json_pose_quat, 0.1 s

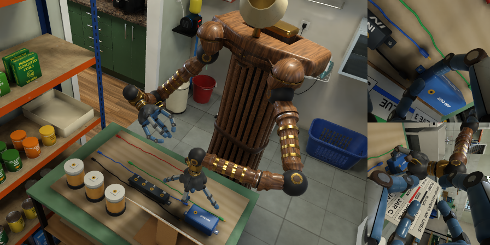R 562 -32 354, -5 93 -35, 69 29 66, 56, tips 0 -37 179, 38 0 179, 0 38 179, -38 0 179. L 569 179 99, 0 0 -100, -96 -29 0, 27, tips 0 23 163, 146 0 158, 0 -23 163, -144 0 159. Base. Camera 1339 731 1364, -58 -50 -65, -71 69 11
{"right": {"position": [0.562, -0.032, 0.354], "rotation": [0.231, -0.294, -0.769, -0.519], "gripper": 0.056, "thumb": [0.000, -0.037, 0.179], "index": [0.038, 0.000, 0.179], "middle": [0.000, 0.038, 0.179], "ring": [-0.038, 0.000, 0.179]}, "left": {"position": [0.569, 0.179, 0.099], "rotation": [0.000, -0.805, 0.594, 0.002], "gripper": 0.027, "thumb": [0.000, 0.023, 0.163], "index": [0.146, 0.000, 0.158], "middle": [0.000, -0.023, 0.163], "ring": [-0.144, 0.000, 0.159]}, "base": [0.000, 0.000, 0.000]}

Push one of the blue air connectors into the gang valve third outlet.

{"right": {"thumb": [0.000, -0.038, 0.179]}, "left": {"position": [0.569, 0.178, 0.090], "gripper": 0.028, "thumb": [0.000, 0.024, 0.163], "ring": [-0.146, 0.000, 0.158]}}
